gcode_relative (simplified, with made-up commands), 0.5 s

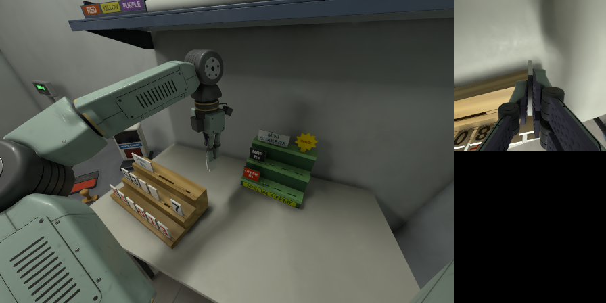R 617 -164 1072, 1 -2 -100, -96 -30 0, 4. Base. Camera 236 -38 1353, 75 -36 -56, -43 -90 0

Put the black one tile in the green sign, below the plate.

G91 G1 X-24.1 Y-81.1 Z3.3 A-0.7 B-0.4 C41.6 S0.0
